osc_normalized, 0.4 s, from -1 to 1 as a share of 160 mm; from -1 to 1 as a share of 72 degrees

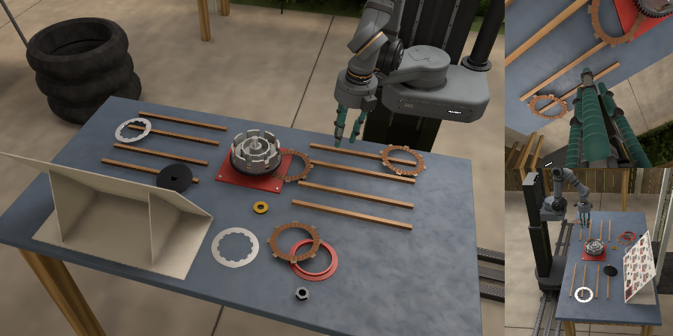R 343 -198 88, 0 -7 -100, 16 -98 7, 40. Base. Camera 1300 -180 893, -68 -20 -70, -27 96 -2

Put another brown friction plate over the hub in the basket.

[-0.149, 0.278, -0.051, -0.011, 0.015, 0.234, 0.38, 0.000, 0.000, 0.000]
